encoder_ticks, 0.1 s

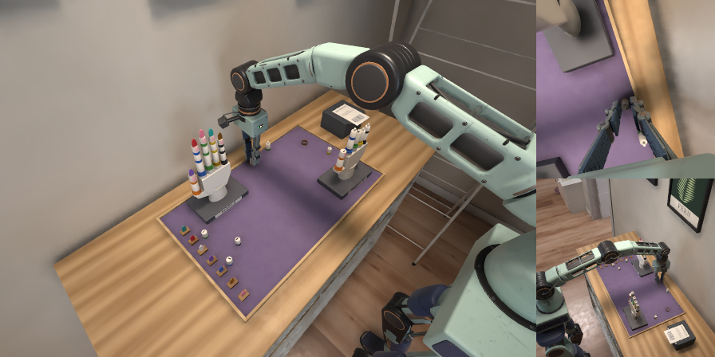R joints 2 71 5 45 -5 64 -85, 712 -2 40, 1 0 -100, 100 -5 1, 22. Torso joints 441. Base. Camera 219 416 658, 47 -47 -75, -71 -71 0
2072,2852,2105,2565,1989,2773,1079,22,441,0,0,2048

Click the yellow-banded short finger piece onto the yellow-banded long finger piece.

2071,2854,2104,2560,1989,2777,1080,1,441,0,0,2048
